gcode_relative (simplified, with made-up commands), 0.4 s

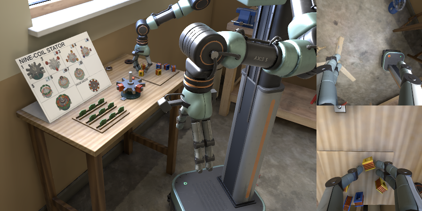R 316 -478 47, 0 0 -100, 70 -72 0, 29, tips 0 -23 146, 12 22 147, -12 22 147. L 464 546 376, 0 0 -100, 0 -100 0, 126, tips 0 75 145, 12 -74 147, -12 -74 147. Base. Camera 711 1052 835, -26 -80 -54, -96 29 4

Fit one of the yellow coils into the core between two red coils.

T1 G91 G1 X0.3 Y-0.6 Z-3.4 A0.0 B0.0 C0.0 S5.0
T1 M100 (thumb) 0.0 3.9 0.0
T1 M100 (index) 0.0 -2.7 0.1
T1 M100 (middle) 0.0 -3.7 0.0
